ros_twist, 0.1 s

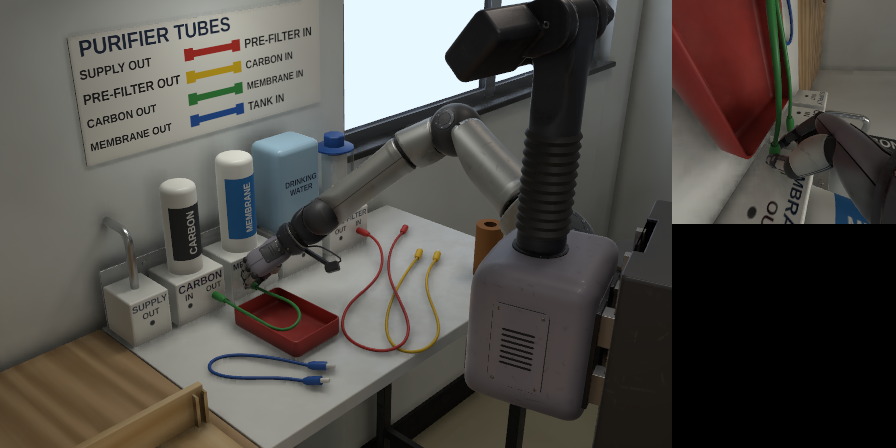R 631 -172 45, 58 -21 -79, 34 94 -1, 3, tips 14 28 104, 14 49 105, 5 38 53, -9 36 47. Base. Camera -151 869 767, 45 -79 -42, -87 -49 -1

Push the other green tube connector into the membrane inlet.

twist: {linear: {x: 0.004, y: -0.009, z: -0.004}, angular: {x: 0.00, y: 0.00, z: 0.00}}
gripper: {position: 0.001}
thumb: {thumb_x: 0.000, thumb_y: 0.000, thumb_z: 0.000}
index: {index_x: 0.000, index_y: 0.000, index_z: 0.000}
middle: {middle_x: 0.000, middle_y: 0.000, middle_z: 0.000}
ring: {ring_x: 0.000, ring_y: 0.000, ring_z: 0.000}
cmd_vel: {linear: {x: 0.000, y: 0.000}, angular: {z: 0.00}}
